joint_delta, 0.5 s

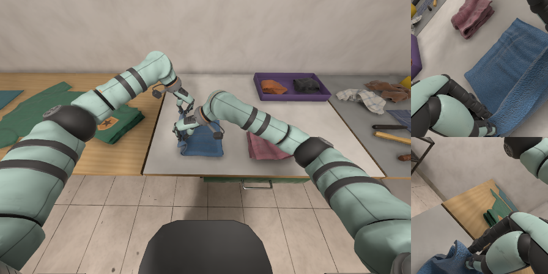R joints 65 27 -49 96 101 -69 -7, 452 87 907, 0 24 -97, -3 97 24, 1, tips 12 32 105, 18 46 107, 0 46 105. L joints 80 36 -55 65 120 -95 -19, 590 91 907, -1 22 -98, -3 98 22, 1, tips 13 -28 105, 18 -41 105, 3 -41 105. Torso joints 215. Base. Head 0 45. Camera 157 0 1327, 58 0 -81, 0 -100 0

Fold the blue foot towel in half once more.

R405549568543550518403499t507541473i497469481m504486492 L545425461446468488545499t506456473i497527483m501515491 E500500
